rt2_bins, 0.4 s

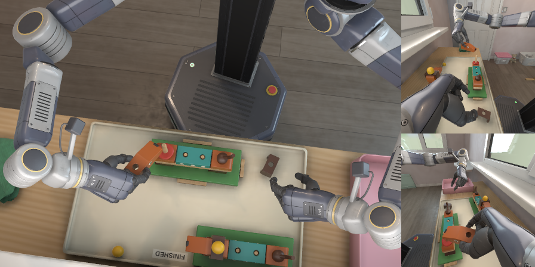R 524 -83 222, -54 17 -83, 31 95 0, 18, tips 15 23 124, 16 68 125, 7 44 63, -10 41 57, -21 40 52. L 435 241 191, -51 -30 -80, -50 87 0, 25, tips 15 -19 124, 15 -75 126, 6 -43 74, -10 -40 66, -21 -39 60. Base. Camera 645 103 1053, -27 -9 -96, -33 94 0

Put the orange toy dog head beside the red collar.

0 76 145 124 128 130 171 247 128 128 128 128 128 128 128 128 128 128 129 127 128 129 127 128 128 128 128 128 128 189 128 128 128 128 128 128 128 128 128 128 128 128 128 128 128 128 128 128
